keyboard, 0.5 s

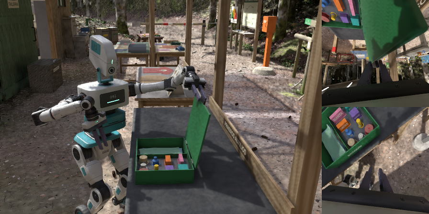R -313 736 1463, 26 97 2, -64 19 -75, 24. L 233 499 1584, 21 42 -88, 96 9 28, 26. Base. Camera 903, 0 33 94, 100 -1 0

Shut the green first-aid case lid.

L> a11 r3 l1 x1
